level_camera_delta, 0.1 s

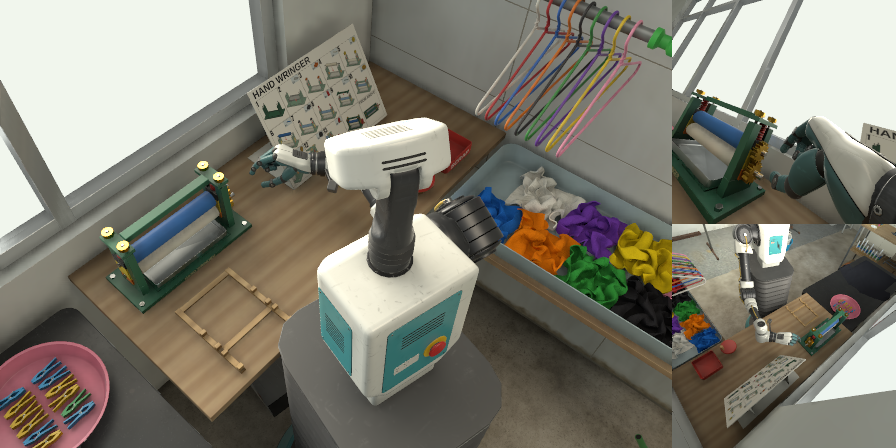R -197 1123 1050, -82 55 -15, -57 -80 17, 19, tips 15 22 124, 16 68 125, 6 44 74, -10 40 66, -21 39 59. Base. Camera 1255, 0 78 62, 100 0 0

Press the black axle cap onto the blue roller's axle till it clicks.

R546511480528489497503t500499500i499504500m500500501r500500501l500500501 B500500500
